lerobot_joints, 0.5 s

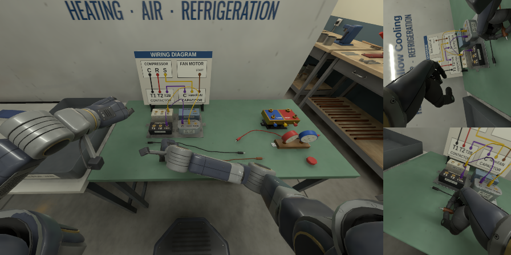R joints 5 43 -75 103 8 -80 85, 419 133 40, 3 40 -92, 100 4 5, 2, tips 18 34 106, 19 57 107, 7 44 65, -10 41 58, -22 41 53. L joints 78 79 -65 134 57 -70 -17, 455 259 250, 63 43 -64, -60 80 -5, 15, tips 17 -26 107, 17 -68 108, 6 -44 74, -10 -40 65, -21 -38 59. Torso joints 530. Base. Camera 111 0 569, 67 -2 -74, -2 -100 0
{"right_j1.pos": 5.2, "right_j2.pos": 42.7, "right_j3.pos": -75.1, "right_j4.pos": 102.6, "right_j5.pos": 8.5, "right_j6.pos": -80.4, "right_j7.pos": 84.7, "right_grip.pos": 2, "right_thumb_x.pos": 17.9, "right_thumb_y.pos": 33.8, "right_thumb_z.pos": 106.1, "right_index_x.pos": 18.5, "right_index_y.pos": 56.7, "right_index_z.pos": 107.3, "right_middle_x.pos": 6.7, "right_middle_y.pos": 44.1, "right_middle_z.pos": 65.2, "right_ring_x.pos": -10.3, "right_ring_y.pos": 41.4, "right_ring_z.pos": 58.4, "right_little_x.pos": -21.7, "right_little_y.pos": 41.4, "right_little_z.pos": 53.0, "left_j1.pos": 78.3, "left_j2.pos": 78.7, "left_j3.pos": -65.3, "left_j4.pos": 133.6, "left_j5.pos": 57.0, "left_j6.pos": -69.8, "left_j7.pos": -17.2, "left_grip.pos": 16, "left_thumb_x.pos": 16.7, "left_thumb_y.pos": -25.8, "left_thumb_z.pos": 106.8, "left_index_x.pos": 17.2, "left_index_y.pos": -68.0, "left_index_z.pos": 107.9, "left_middle_x.pos": 5.8, "left_middle_y.pos": -43.7, "left_middle_z.pos": 73.9, "left_ring_x.pos": -9.6, "left_ring_y.pos": -40.1, "left_ring_z.pos": 65.5, "left_little_x.pos": -21.2, "left_little_y.pos": -38.4, "left_little_z.pos": 59.1, "t1.pos": 529.8, "forward.pos": 0.0, "left.pos": 0.0, "turn_left.pos": 0.0}

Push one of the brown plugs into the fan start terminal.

{"right_j1.pos": 9.8, "right_j2.pos": 59.6, "right_j3.pos": -75.5, "right_j4.pos": 103.2, "right_j5.pos": 17.9, "right_j6.pos": -84.3, "right_j7.pos": 59.8, "right_grip.pos": 0, "right_thumb_x.pos": 17.8, "right_thumb_y.pos": 34.7, "right_thumb_z.pos": 105.4, "right_index_x.pos": 18.7, "right_index_y.pos": 54.1, "right_index_z.pos": 106.0, "right_middle_x.pos": 6.6, "right_middle_y.pos": 44.1, "right_middle_z.pos": 65.1, "right_ring_x.pos": -10.5, "right_ring_y.pos": 41.6, "right_ring_z.pos": 58.1, "right_little_x.pos": -21.3, "right_little_y.pos": 41.4, "right_little_z.pos": 53.1, "left_j1.pos": 78.4, "left_j2.pos": 78.5, "left_j3.pos": -65.5, "left_j4.pos": 133.7, "left_j5.pos": 56.8, "left_j6.pos": -69.7, "left_j7.pos": -17.2, "left_grip.pos": 16, "left_thumb_x.pos": 16.7, "left_thumb_y.pos": -25.9, "left_thumb_z.pos": 106.8, "left_index_x.pos": 17.1, "left_index_y.pos": -67.7, "left_index_z.pos": 107.9, "left_middle_x.pos": 5.8, "left_middle_y.pos": -43.8, "left_middle_z.pos": 74.1, "left_ring_x.pos": -9.7, "left_ring_y.pos": -40.3, "left_ring_z.pos": 65.2, "left_little_x.pos": -21.5, "left_little_y.pos": -38.9, "left_little_z.pos": 58.9, "t1.pos": 531.1, "forward.pos": 0.1, "left.pos": 0.0, "turn_left.pos": 0.0}
